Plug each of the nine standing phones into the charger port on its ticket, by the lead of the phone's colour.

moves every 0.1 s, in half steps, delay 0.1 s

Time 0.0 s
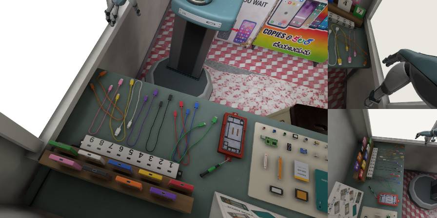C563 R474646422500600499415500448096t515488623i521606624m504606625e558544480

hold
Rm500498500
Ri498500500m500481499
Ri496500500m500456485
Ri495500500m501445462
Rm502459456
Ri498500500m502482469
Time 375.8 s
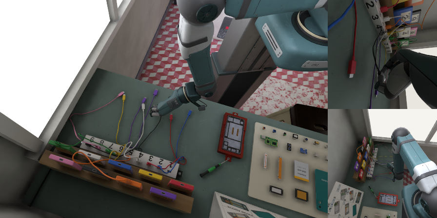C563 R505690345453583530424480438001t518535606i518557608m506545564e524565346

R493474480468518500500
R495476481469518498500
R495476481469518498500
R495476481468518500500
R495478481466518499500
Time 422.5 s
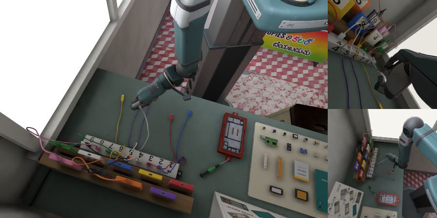C563 R487675339458590485420456458001t518534606i518557609m507545563e526552360

R473472491467518493500
R472474489468518491500
R470474488468518491500
R468474487467516493500
R469474485467516493500
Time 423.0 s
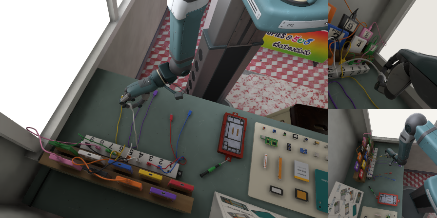C563 R480668335461586467413454483001t518534606i518557609m507545563e526549362

R470474483467516493500
R469474482466514492500
R470476480466514492500t500511495i503487492m500501499
R471478479466512492500
R472480477466512492500
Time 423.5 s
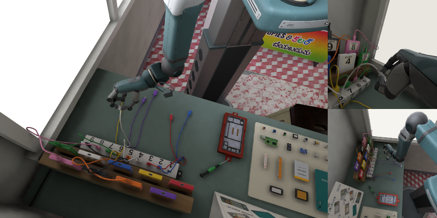C563 R472661329462575446409460509002t517534606i518556609m507545563e526547362

R472482472466510492500
R474484469466510492500
R475486467466508492500
R477488464465508489500
R477490459465506489500
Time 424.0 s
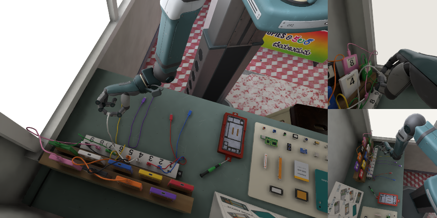C563 R464656320462557427408474528002t517534606i518556609m507546562e527550359

R478492458465506489500
R478492458467506490500
R482494467472504493500
R488494477480502495500
R495498488489502496500
